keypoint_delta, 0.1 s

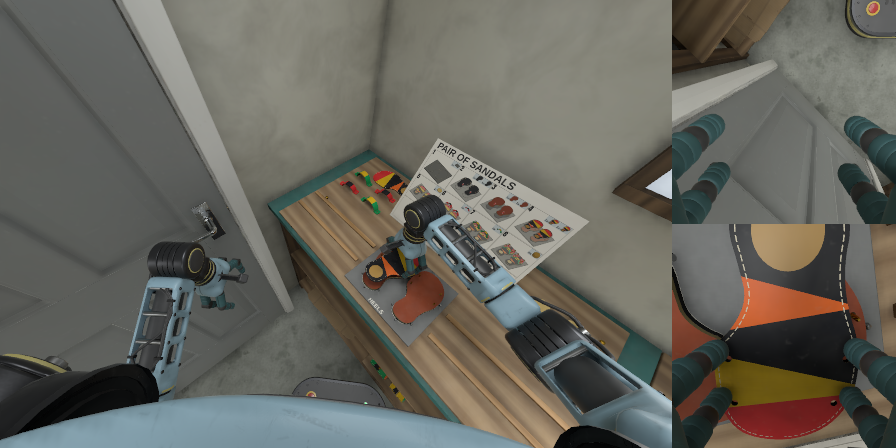R 197 634 341, 1 100 1, -39 0 92, 73, tips 18 -43 131, 19 46 131, -19 47 131, -19 -45 131. L -280 604 248, 2 98 18, -11 18 -98, 76, tips 18 47 131, 19 -46 131, -19 -46 131, -19 47 131. Base. Head 6 53. Camera 1566, 0 80 60, 100 0 0

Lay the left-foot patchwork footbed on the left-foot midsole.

R492501509504500518495501480t500536491i500445483m500445483r500553483 L500500500500501495501499504t500500500i500500500m500500500r500500500 B500500500
